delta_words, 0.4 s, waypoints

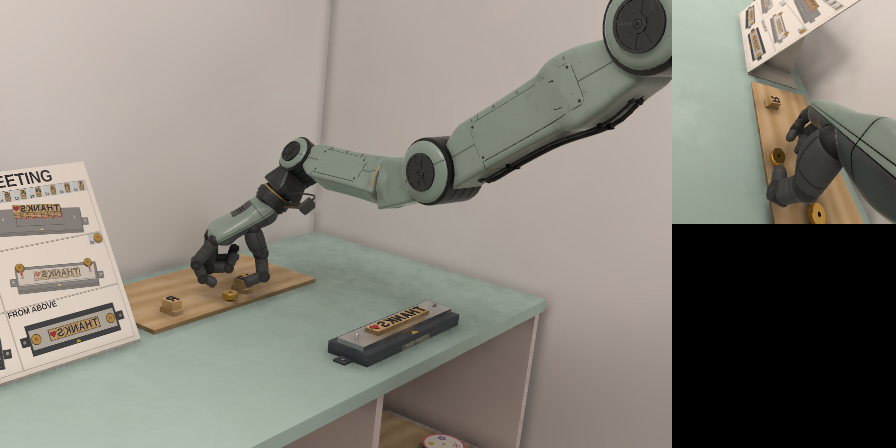R -145 552 1574, 0 100 0, -97 0 -25, 29, tips 22 23 130, 22 90 131, 7 52 90, -13 49 79. Base. Camera 585, 2 26 97, 100 -8 0

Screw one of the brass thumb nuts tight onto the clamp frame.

R right 1 down 22 tipaway 0 close 7t500504499i500493499m500500500r500500500
